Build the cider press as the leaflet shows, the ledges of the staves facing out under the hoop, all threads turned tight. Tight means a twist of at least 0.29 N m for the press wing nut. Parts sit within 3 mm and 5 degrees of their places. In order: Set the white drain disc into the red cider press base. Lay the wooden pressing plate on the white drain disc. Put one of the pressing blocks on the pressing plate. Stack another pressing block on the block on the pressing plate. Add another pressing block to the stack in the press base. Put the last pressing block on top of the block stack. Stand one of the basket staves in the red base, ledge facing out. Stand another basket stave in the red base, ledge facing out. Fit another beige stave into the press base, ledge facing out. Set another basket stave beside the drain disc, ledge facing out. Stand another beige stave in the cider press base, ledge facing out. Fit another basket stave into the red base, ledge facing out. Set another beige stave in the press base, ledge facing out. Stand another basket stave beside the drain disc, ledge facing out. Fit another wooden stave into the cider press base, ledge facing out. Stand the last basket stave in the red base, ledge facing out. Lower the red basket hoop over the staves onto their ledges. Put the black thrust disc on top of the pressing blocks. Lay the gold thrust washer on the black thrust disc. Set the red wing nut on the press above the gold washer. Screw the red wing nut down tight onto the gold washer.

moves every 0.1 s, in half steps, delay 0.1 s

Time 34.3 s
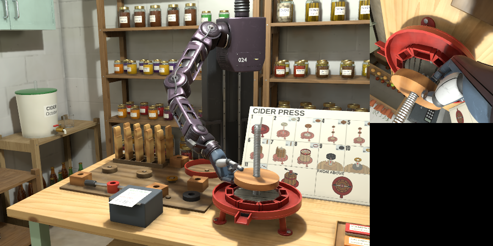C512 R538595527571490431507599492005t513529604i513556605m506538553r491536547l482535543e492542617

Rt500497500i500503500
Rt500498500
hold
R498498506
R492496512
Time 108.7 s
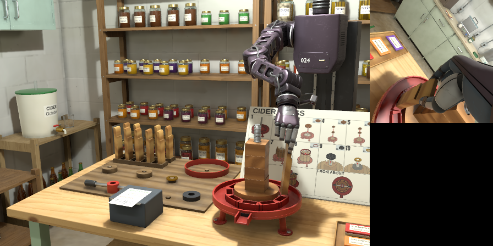C512 R569574516493600497485496401018t511518604i512560605m505538553r491536547l482535543e563520606

R487504494505500489500
R497500498t504529490i504472489
Rt501510498i501490498
Rt500499500i501501500
Rt500497500i501503500
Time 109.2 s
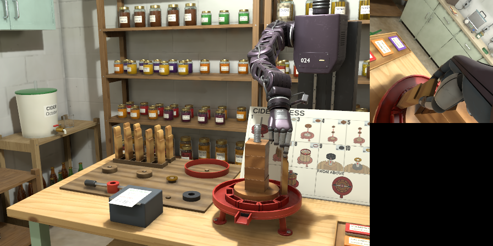C512 R567576515502600500486500401018t512518604i512560605m505538553r491536547l482535543e567520604

Rt500496499i500505500
Rt500492500i500508500m500499504r500498502l500500502
Rt501495500i500506500m500500505r500499503l500499503
Rt501498500i500501500m500500505r500499506l501498505
R503496502t500501500m500500505r500499504l500499503
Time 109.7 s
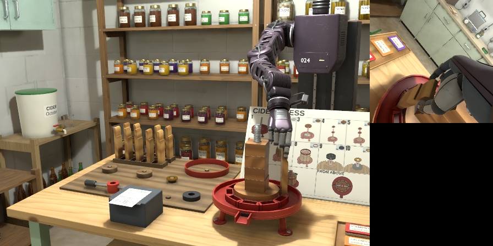C512 R566576515501600500485500401030t512510604i513569605m505537556r491535549l482534544e567520604

R503474502m500499504r500500503
R501446503t500506500i500494500m500499504r500499503l500500503
R497418505i500495500
R488404514498504499500i500495500m500500501r500500502
R463414543498516496500t500504500i500495500e419458540
